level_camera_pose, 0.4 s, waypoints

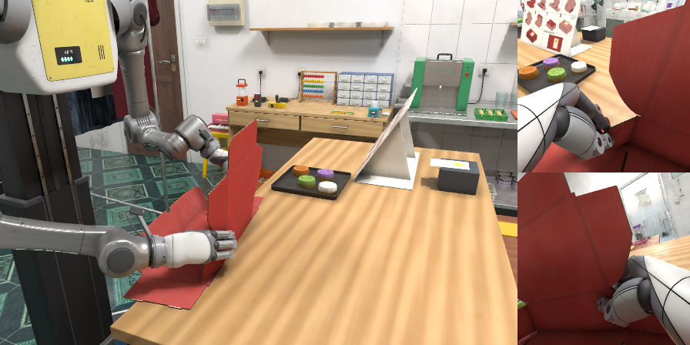R -93 464 792, 42 46 78, 91 -25 -34, 0, tips 21 60 128, 24 73 135, 7 69 135, -12 65 131. L -54 459 1035, 17 83 -53, -90 -8 -42, 0, tips 17 -43 134, 24 -57 136, 6 -56 134, -12 -53 131. Base. Camera 1366, -1 35 94, 100 1 0
R477616448542546578591475466000t500500500i500500500m500500500r500500500 L486615509517583447410492458000t500500500i500500500m500500500r500500500 B500500500

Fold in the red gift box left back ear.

R476618448542546578591476465000t501515491i498480493m499490496r500497499 L482614503533585458428494431000t502466483i496522490m500507496r501503498
